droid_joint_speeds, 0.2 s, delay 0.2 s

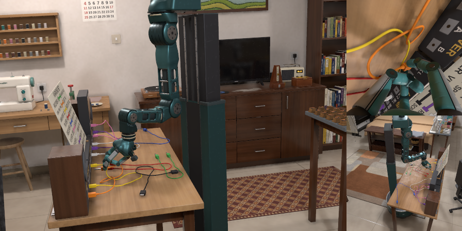R joints -15 -9 109 -3 -98 38, 398 -3 38, 63 -27 -73, 67 -29 69, 23, tips 0 30 106, 13 7 150, -13 7 149. Torso joints 742. Base. Camera 1009 1494 628, -53 -82 -23, -83 55 -5

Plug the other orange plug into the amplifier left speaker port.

[0.00, 0.01, -0.01, 0.00, 0.00, 0.00, 0.95, 0.000, 0.000, 0.000, 0.000, 0.000, 0.000, 0.000, 0.000, 0.000, 0.000, 0.000, 0.000, 0.00]
